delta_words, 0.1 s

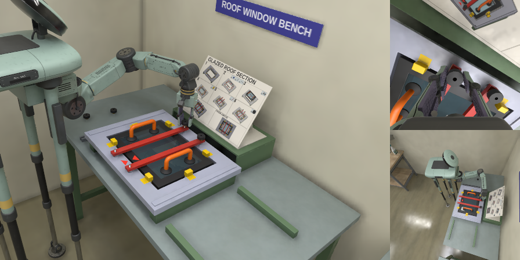R 24 811 1357, 1 100 0, 93 -1 -36, 33. Base. Camera 953, 5 53 85, 100 -8 0

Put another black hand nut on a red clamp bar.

R down 6 tipaway 0 close 8
